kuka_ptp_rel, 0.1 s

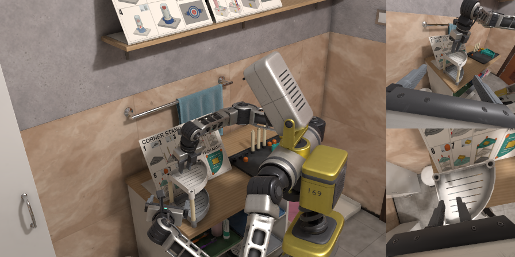R joints 93 0 -84 80 -106 99 98, 475 53 234, 28 -11 -95, -35 -94 0, 28. L joints -19 50 44 116 -55 76 -64, 356 320 293, 48 -84 -24, -88 -45 -17, 110. Torso joints 410. Base. Camera -363 1192 1171, 50 -73 -47, -84 -54 -6

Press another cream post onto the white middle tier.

R: PTP_REL {A1 -0.15, A2 4.47, A3 0.36, A4 4.69, A5 0.39, A6 0.40, A7 0.14}
